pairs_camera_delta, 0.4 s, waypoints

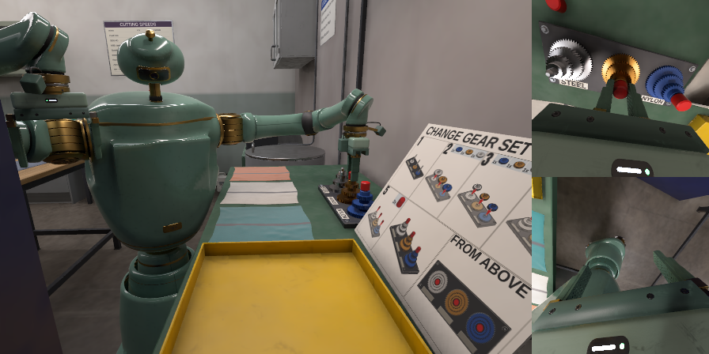R -399 -40 565, 1 97 26, -81 16 -56, 110. L 264 -4 875, 2 96 26, 4 26 -96, 24. Base. Camera 322, -1 -97 -26

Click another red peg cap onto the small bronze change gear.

R: position x=-1 y=+0 z=+0 rotation rx=+0.0 ry=+0.0 rz=-0.1 | L: position x=-1 y=-6 z=-2 grip=-1 | base forward=+0 left=+0 turn_left=+0.0
